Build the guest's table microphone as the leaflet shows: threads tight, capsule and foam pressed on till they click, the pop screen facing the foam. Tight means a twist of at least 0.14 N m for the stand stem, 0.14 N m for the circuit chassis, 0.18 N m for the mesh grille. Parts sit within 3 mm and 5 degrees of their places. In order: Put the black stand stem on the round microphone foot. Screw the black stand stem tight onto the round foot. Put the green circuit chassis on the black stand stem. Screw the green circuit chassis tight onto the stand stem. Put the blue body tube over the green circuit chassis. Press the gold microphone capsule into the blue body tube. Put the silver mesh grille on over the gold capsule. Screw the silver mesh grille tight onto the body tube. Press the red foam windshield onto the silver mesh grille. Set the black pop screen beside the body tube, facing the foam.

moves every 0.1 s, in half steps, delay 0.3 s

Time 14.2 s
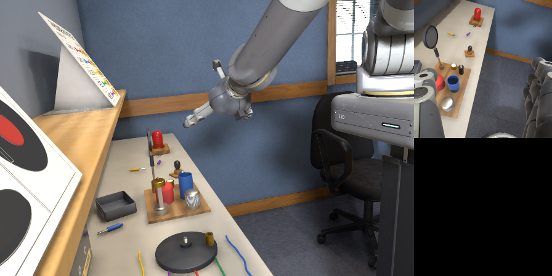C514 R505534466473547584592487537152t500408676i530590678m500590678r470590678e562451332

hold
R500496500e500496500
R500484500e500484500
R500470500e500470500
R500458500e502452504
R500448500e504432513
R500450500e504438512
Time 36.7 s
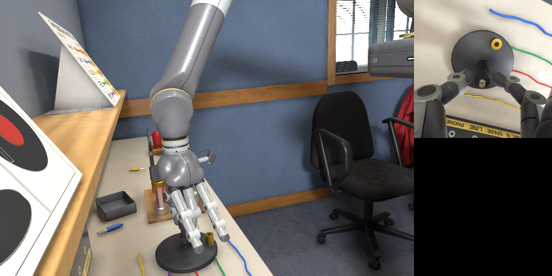C514 R480587405500600500554500416033t500471676i530625657m500527678r470625657e533435419

Rt500507500m500493500
Rt500508498i500498501m500488497r500498501
Rt500519493i500495504m500471488r500495504
Rt500530485i500493506m500458476r500493506
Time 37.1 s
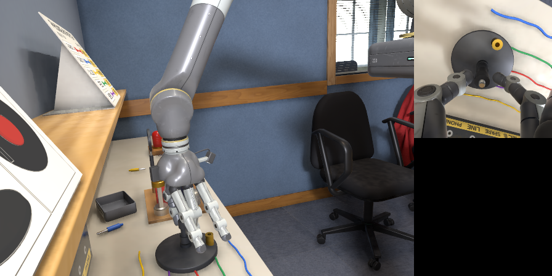C514 R480587405500600500554500416029t500473676i530625657m500525678r470625657e533435419

R502498499500508500500t500532483i500492506m500456473r500492506
R500498500500548500500t500534483i500492506m500455473r500492506
R500498500500592500500i500492506r500492506
R502498499500610500500t500533484i500492505r500492505
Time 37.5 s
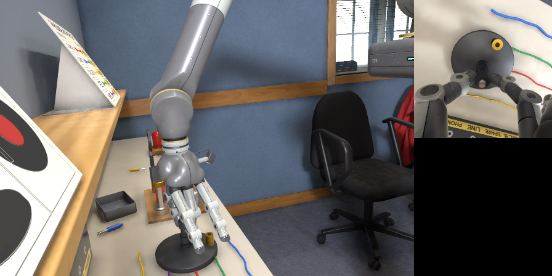C514 R480587405500600500553500415019t500477675i530619662m500519676r470619662e533436419

R502498499500614500500i500492505r500492505e504496449
R502498499500614500500i500492505r500492505
R502498499500614500500i500492505r500492505
R502498499500614500500i500492504r500492504
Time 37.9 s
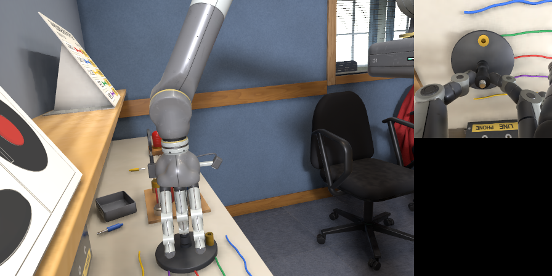C514 R479587405500600500488500401018t500477675i530609669m500519676r470609669e533435411

R501498502502614499500
R503498500502612499500
R503498500500612500500i500496501r500496501
R503498500500612500500
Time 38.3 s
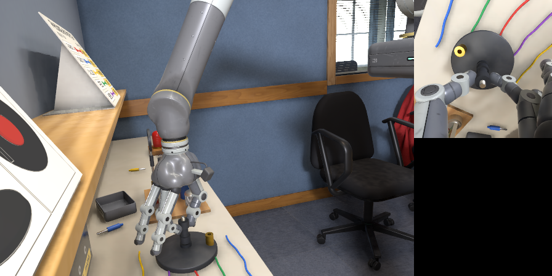C514 R479587406500600499416500446018t500478674i530599675m500519676r470599675e534436401

R503498500502614499500
R503498500502614499500e512518440
R503498500500612500500
R503498500500612500500
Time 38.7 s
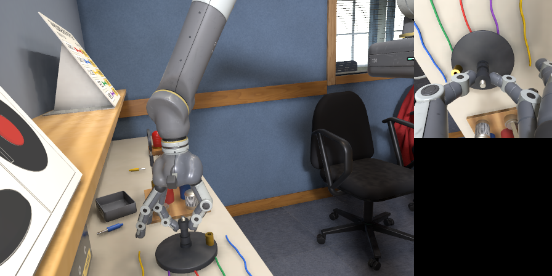C514 R479587406500600500404500529018t500478674i530594676m500519676r470594676e536438391

R503498500500612500500
R503498500500612500500
R503498500500614500500
R503498500499610498500
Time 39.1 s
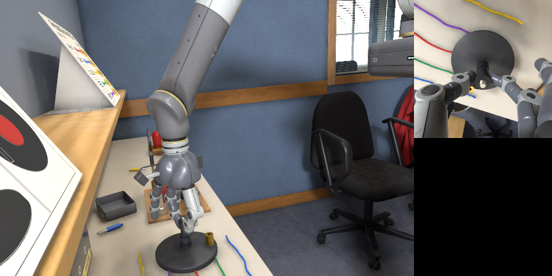C514 R479587406500600500461500592018t500478675i530594676m500519676r470594676e538443379

R504498499499608498500e516532457
R504498499500608500500
R504498499500608500500
R503498497500606500500
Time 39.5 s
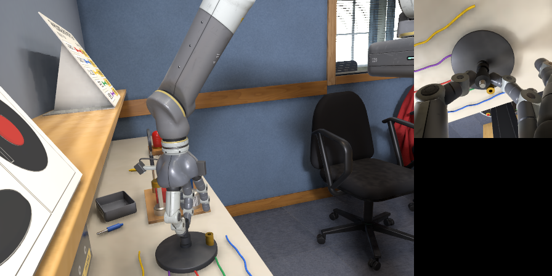C514 R479587406500600500545500589018t500478675i530594676m500519676r470594676e541450370

R503498497500602500500e520540462
R503498497500602500500
R503498497500602500500e516536473
R502498499500602500500e521546469
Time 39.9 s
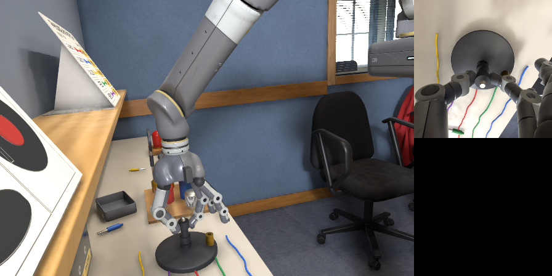C514 R480587406500600500596500528018t500478675i530594676m500519676r470594676e545458362

R502498499500600500500
R503498497500588500500
R502498499500552500500
hold
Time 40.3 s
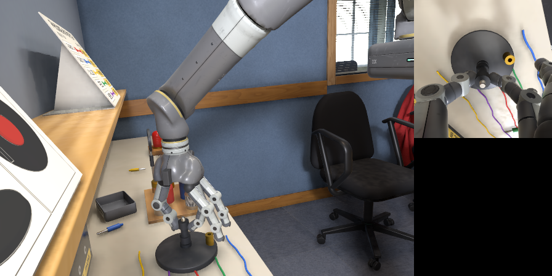C514 R480587406500600500587500451018t500477675i530594676m500519676r470594676e549467357

hold
Rt500531485m500456474
R502496499500500500500t500516494m500477490
Rt500499500m500499500
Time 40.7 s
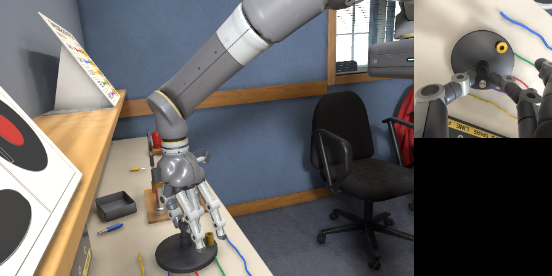C514 R480587406500600500567500426018t500477675i530594676m500519676r470594676e549469356

R502498499t500499500m500501500
R502498499500492500500t500498500m500502500
R502500499500456500500t500498500m500503500
R501500502500418500500i500504498m500503500r500504498e486460520
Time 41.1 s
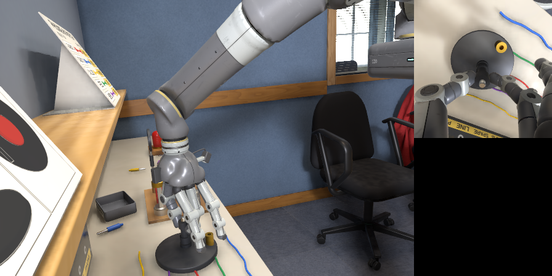C514 R480587405500600500567500426022t500475675i530594676m500520677r470594676e549469356

R501500502500402500500t500499499
R501498502500398500500t500499499
R501500502500396500500t500499500i500509496m500502500r500509496
R500500503500398500500i500511494r500511494
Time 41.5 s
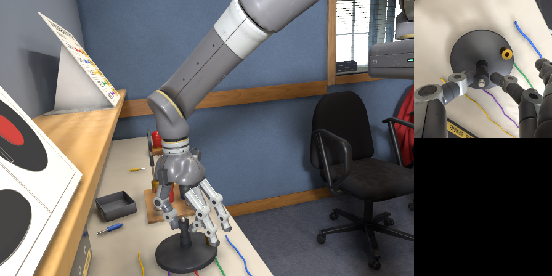C514 R480587405500600500595500469027t500473675i530597675m500523677r470597675e547462359

R498498501500396500500t500499501i500514492m500502501r500513492
R500498500500394500500i500514491m500502501r500514491
R500500500500392500500i500511492m500502501r500511493
R500500500500392500500t500499500i500510493r500508494
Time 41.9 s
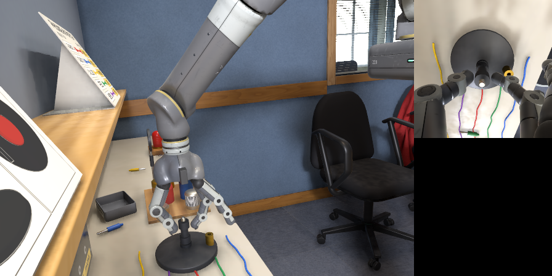C514 R480587406500600500589500547030t500472675i530608669m500525677r470608669e544454365

R498498501500392500500i500507494r500508494
R501498502500392500500i500505496
R500500500499392498500r500504497
R500500500499392498500
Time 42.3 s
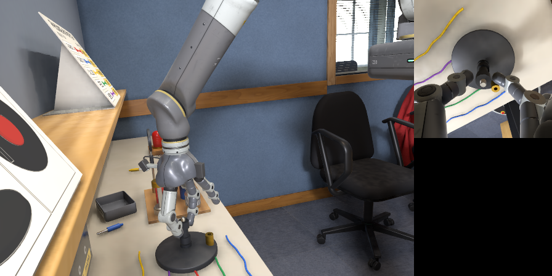C514 R480587406500600500525500597033t500471676i530622659m500527678r470621660e541447373

R498500501500392500500e489478539
R500498500500392500500
R502500499500394500500
R500500500500394500500
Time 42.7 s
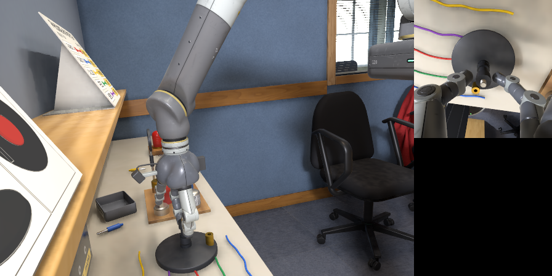C514 R479587406500600500444500583033t500470676i530624657m500527678r470625657e538441383

R500498500499394498500
R500498500499392498500
R500498500500392500500
R500500500500392500500
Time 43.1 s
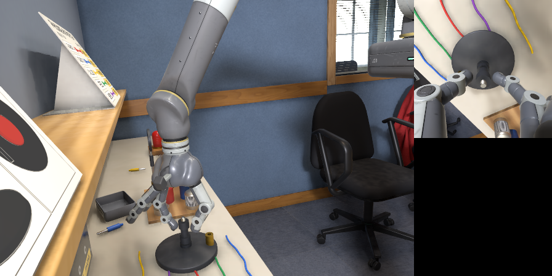C514 R480587405500600500401500515033t500470676i530624657m500527678r470625657e536437393

R500500500500394500500
R500500500500394500500e494498536
R503500500500394500500
R500500500500392500500
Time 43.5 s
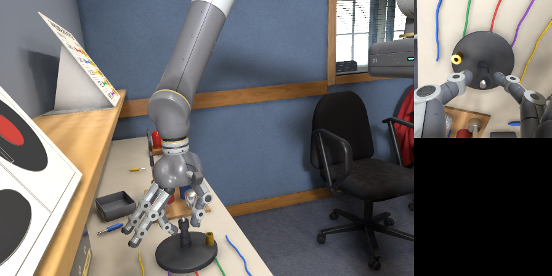C514 R479587405500600500423500436033t500470676i530624657m500527678r470625657e534435403

R500500500500392500500
R501500502500394500500
R501500502500394500500
R500500500500394500500
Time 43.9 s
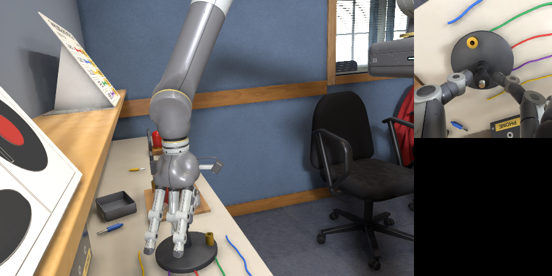C514 R480587405500600500496500400033t500470676i530624657m500527678r470625657e533435412

R500500500500422500500
R500500500500466500500
hold
hold
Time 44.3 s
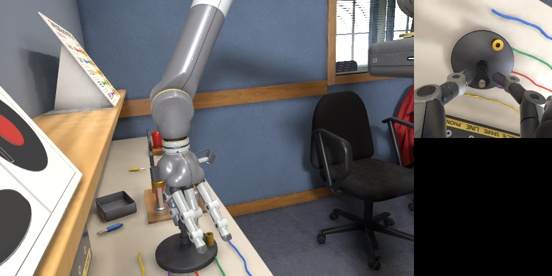C514 R480587406500600500565500424033t500470676i530624657m500527678r470625657e533436421

Rm500499500
Rt500509500m500491500
Rt500503499m500495498
Rt500514495i500495504m500479492r500497502
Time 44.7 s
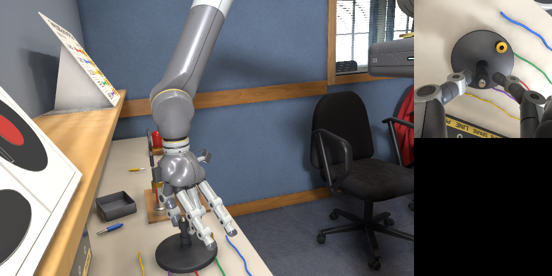C514 R480587405500600500567500426033t500470676i530624657m500527678r470625657e533436421

Rt500499500i500501500m500496500r500500499
Rt500511497i500498502m500485495r500499501
R500498500500508500500t500523491i500494505m500467484r500494505
R500500500500548500500t500534483m500454471e500496476
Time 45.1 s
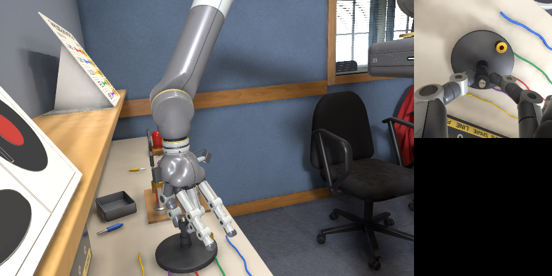C514 R480587405500600500567500426021t500475675i530622659m500520677r470622659e533436421

R500500500500590500500i500492506r500492506
R500498500500608500500t500533484i500492506m500454472r500492506
R500498500500612500500i500492505r500492505
R500498500500612500500i500492505r500492505
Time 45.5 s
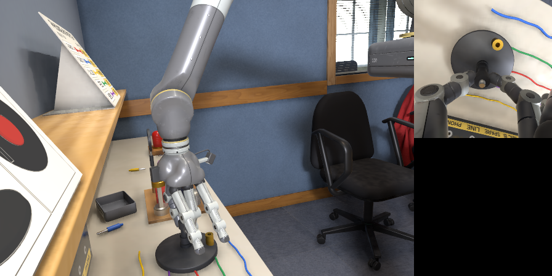C514 R480587405500600500537500407018t500477675i530616664m500519676r470617664e533435417

R502498499500612500500i500492505r500492505
R502498499500610500500i500492505r500492505e504502449
R502498499502610499500i500492505r500492505
R503498500502610499500i500493503r500492504
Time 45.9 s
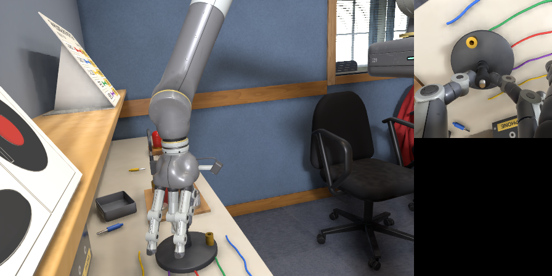C514 R479587405500600500453500412018t500477675i530606670m500519677r470607670e533435408

R503498500500610500500
R503498500500610500500
R503498500500612500500i500497501r500497501
R503498500502612499500
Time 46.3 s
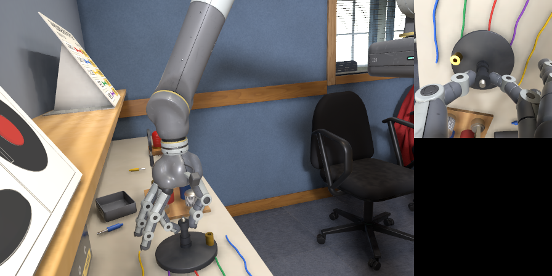C514 R479587406500600500403500478018t500477675i530597675m500519677r470597675e535436398

R503498500502610499500
R503498500500610500500
R503498500500610500500e512522450
R504498499500610500500
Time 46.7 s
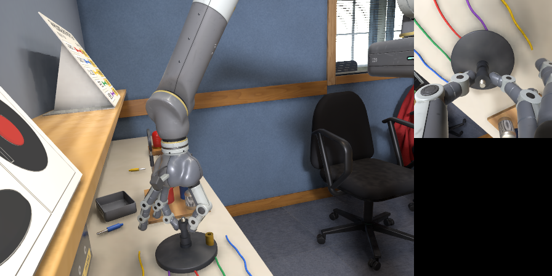C514 R479587406500600500420500559018t500477675i530595676m500519677r470595676e536440387

R504498499500610500500
R504498499499612498500
R504498499499610498500
R504498499500608500500
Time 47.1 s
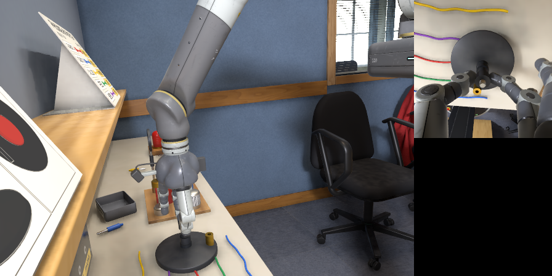C514 R479587406500600500492500600018t500477674i530594676m500519677r470594676e539445377

R503498497500606500500e516536457
R503498497500606500500
R503498497500606500500
R503498497500604500500
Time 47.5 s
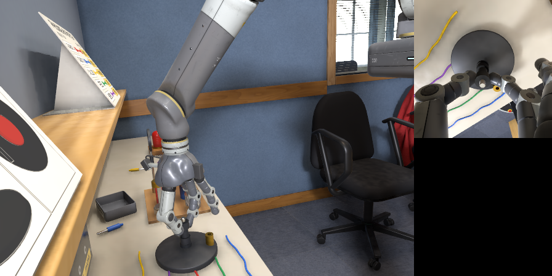C514 R480587406500600500569500572018t500477675i530594676m500519677r470594676e542452368

R503498497500602500500
R503498497500600500500
R502498499500600500500
R502498499500582500500
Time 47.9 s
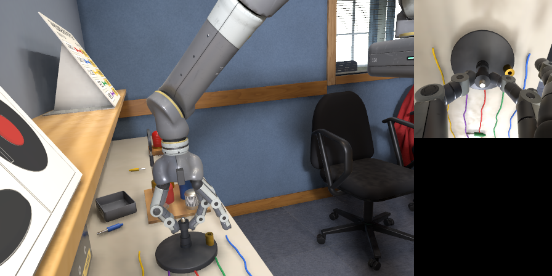C514 R480587406500600500600500500018t500477675i530594676m500519677r470594676e545459362

R502498499500542500500
hold
hold
Rt500526488m500461479
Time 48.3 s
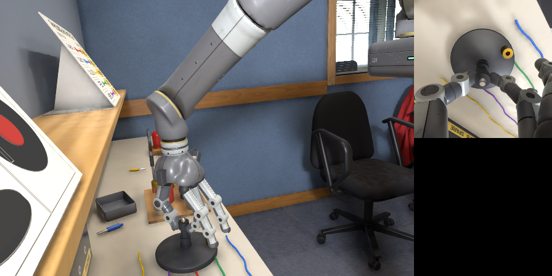C514 R479587405500600500585500447018t500477675i530594676m500519677r470594676e547464359

Rt500510496m500484494
Rt500499500m500500501
Rt500498500m500502500
R504494505t500498500m500503500
R503484503t500497499m500504499
R501466502t500488500i500513493m500514500r500514493
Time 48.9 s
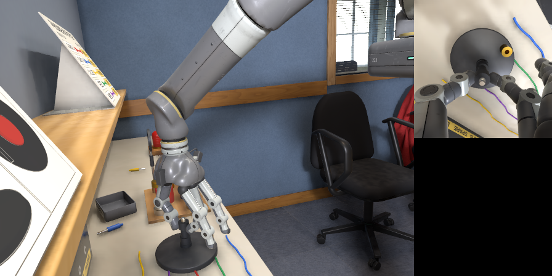C514 R479587405500600500584500446022t500475675i530594676m500520677r470594676e547463359

R501452504500492500500t500485501i500520489m500515501r500517491e508472493
R497456515500460500500t500489501m500512501r500517490e499460508
R495468528500424500500i500514491r500516489e485456529
R492480536500408500500i500512491r500513490
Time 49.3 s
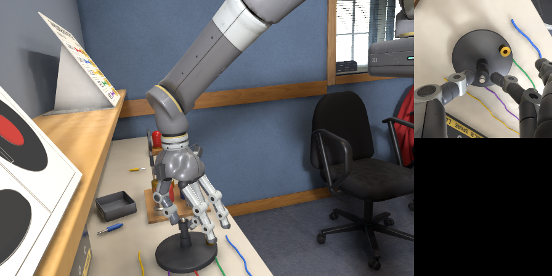C514 R480582405500600500585500447037t500468675i530601673m500529677r470602673e548459358

R492488536500404500500r500509492
R493490538500402500500i500506495m500501500r500505496
R493490541500402500500
R492488543500402500500r500501499
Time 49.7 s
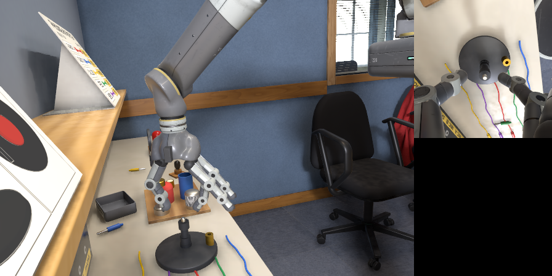C514 R478576412500600500600500502053t500460676i530620661m500537678r470621660e544449366

R492486546500402500500
R493484551500404500500r500501499
R495482552500404500500r500505496
R496480556500402500500r500505496
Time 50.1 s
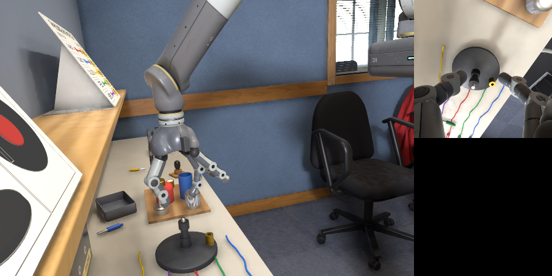C514 R477573421500600500571500570054t500460676i530624657m500538678r470623658e539441379

R494480558500402500500r500502498
R493480556500402500500
R490482553500404500500e495482565
R486486549500404500500r500502498
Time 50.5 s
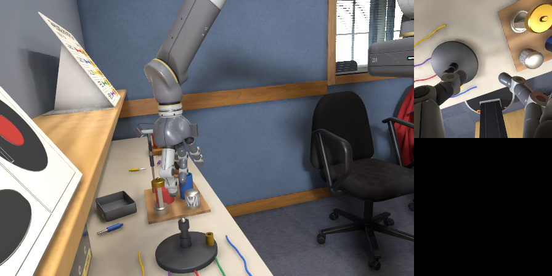C514 R475569433500600500503500600054t500460676i530624657m500538678r470626656e537433395

R483492541500402500500
R477496538500402500500
R475500532502404499500
R471502528500404500500
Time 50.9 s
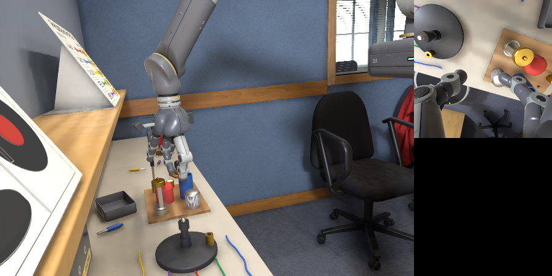C514 R473566444500600500434500575054t500460676i530624657m500538678r470623659e536430410

R469504522500402500500
R467506523500402500500
R464508520500404500500
R466508519500404500500
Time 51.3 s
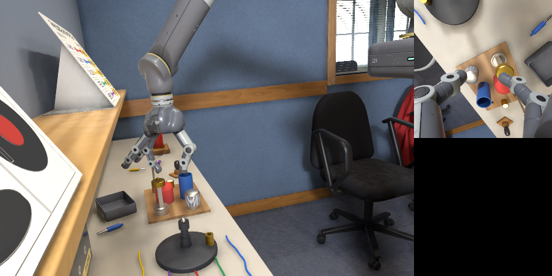C514 R467566451500600500400500509054t500460676i530624657m500538678r470623659e534432423

R467508517498410501500
R481506511498444501500
R493502504
hold
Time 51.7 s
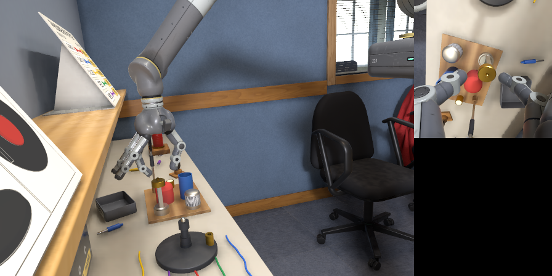C514 R459568455501600500421500439054t500460676i530624657m500538678r470623659e533439433

hold
R501522502
R501544502
R502550499
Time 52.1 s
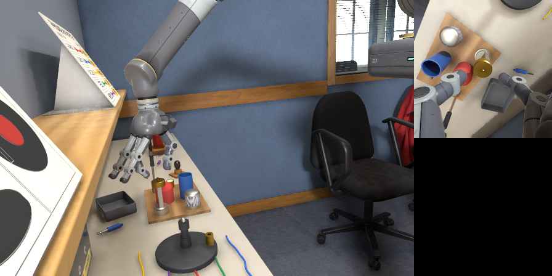C514 R457568456500600500432500427054t500460676i530624657m500538678r470623659e533440434

R499540498501500502500
R500522500
R500506500
hold
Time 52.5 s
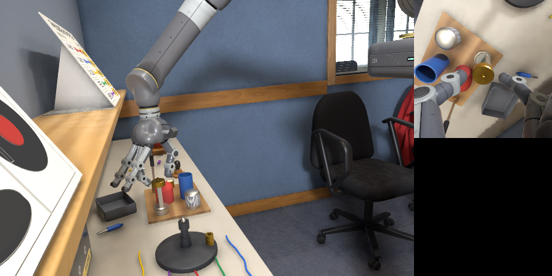C514 R457577456500600500431500427054t500460676i530624657m500538678r470623659e532447435

R500500500
Rt500504500m500496500r500502498
Rt500512500m500488500
hold
Rt500501500m500499500
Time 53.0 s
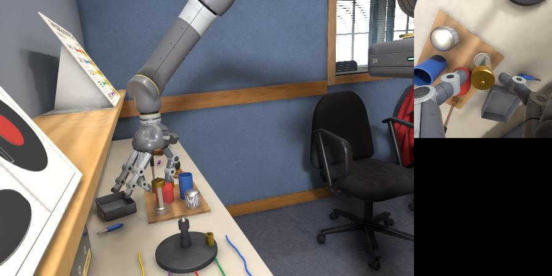C514 R457579456500600500431500427053t500461676i530624657m500537678r470623659e531447435

Rt500510497i500498502m500486495r500501499
Rt500523492i500495505m500466486r500498502
Rt500535485i500493506m500451474r500494505
Ri500492507r500492506
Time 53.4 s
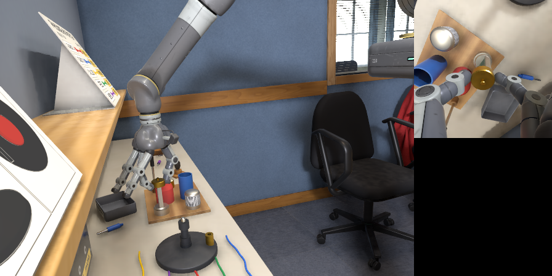C514 R457579456500600500431500427037t500468676i530624657m500529677r470622660e531447435

R500494500t500534485i500492506m500451474r500492506
R502476499500498500500i500492506r500494504e501482489
R503458495500492500500i500494504r500498501e505466488
R506456474500468500500
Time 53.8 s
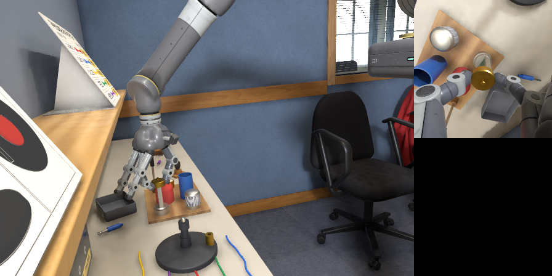C514 R457579456500600500431500427033t500471675i530615665m500527677r470611668e531447435

R515466453500442500500
R524470432500420500500i500502498r500504497
R529468420502406499500
R535454415502400499500
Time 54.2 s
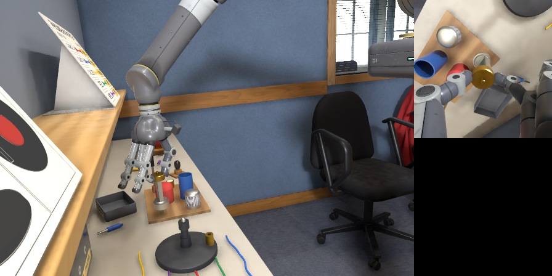C514 R459571450499600500451500413033t500471675i530605672m500527677r470604673e533438432

R539438414499402498500
R542432414499402498500
R545436414500402497500
R543458415500402497500
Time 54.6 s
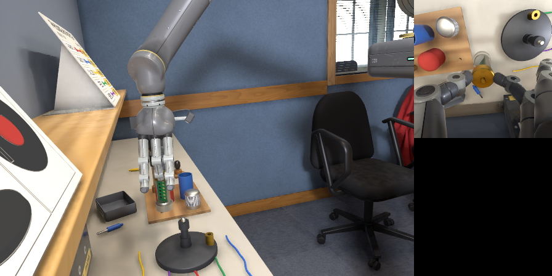C514 R466561432499600500523500403033t500471675i530602674m500527677r470602674e539424430

R540482418499404498500
R535504428499412498500
R527512442500428500500
R515510466500458500500
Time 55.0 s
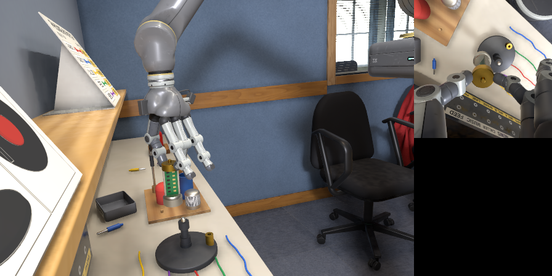C514 R476552413500600500584500446033t500471675i530602674m500527677r470602674e545413428

R506502489499488498500
hold
hold
R501504502
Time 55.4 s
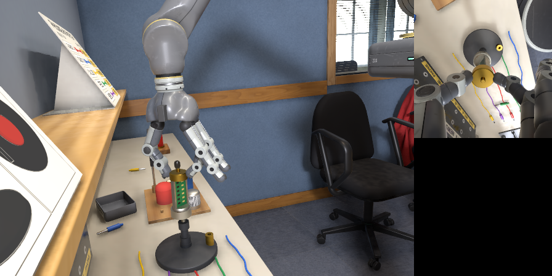C514 R480554405500600500598500478033t500471675i530602674m500527677r470602674e545413427

R504508502
R504510505
R503508503
R500508500
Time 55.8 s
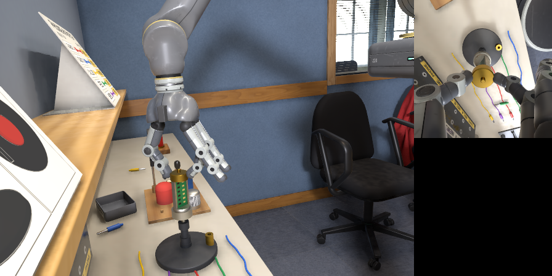C514 R480555406500600500597500477033t500471675i530602674m500527677r470602674e545414427

R499508498
R500510500
R500508500
hold
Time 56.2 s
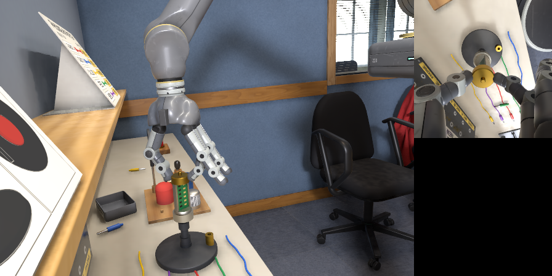C514 R480557406500600500597500477033t500471675i530602674m500527677r470602674e544415428

hold
R504504499500548500500e501494473
R502504499500596500500
R502504499500612500500
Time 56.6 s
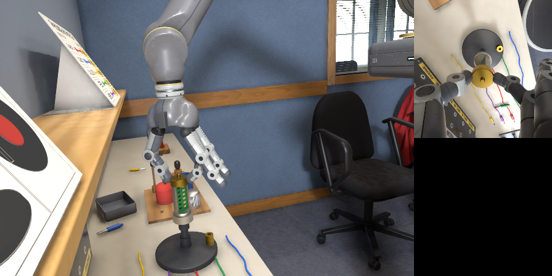C514 R480557406500600500597500477033t500470675i530602674m500526677r470602674e543416428

R502504499500614500500
R502504499502616499500
R502504499503614500500
R502504499503614500500
